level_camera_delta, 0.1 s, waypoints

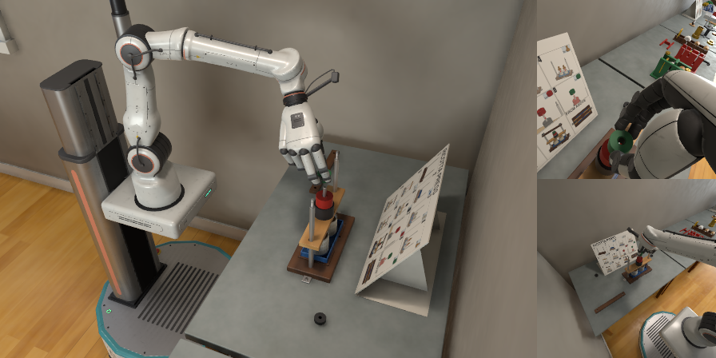R 115 782 1004, 31 95 -3, -12 1 -99, 29, tips 22 42 176, 34 93 178, 9 91 176, -14 60 79, -31 59 72. Base. Camera 1055, -3 62 78, 100 4 0

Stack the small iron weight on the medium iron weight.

R501510486499502499486t503521494i498485496m500494497r500500500l501500500 B499499500
